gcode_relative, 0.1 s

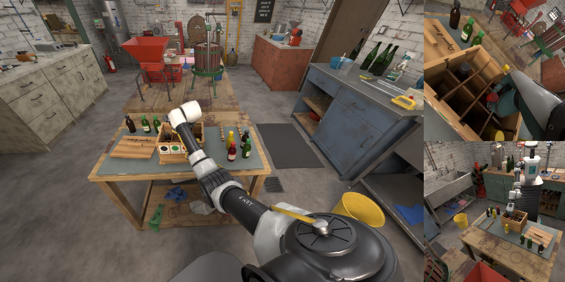R 667 -308 141, 0 0 -100, 96 -27 0, 9, tips 15 31 125, 16 63 125, 7 45 63, -10 43 56, -22 42 51. Base. Head -35 40. Camera 78 -52 664, 60 -43 -67, -57 -82 2

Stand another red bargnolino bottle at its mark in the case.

G91 G1 X0.1 Y-0.2 Z-0.5 A0.0 B0.0 C0.0 S0.0
M100 (thumb) -0.9 -8.4 2.9
M100 (index) -1.3 8.4 3.0
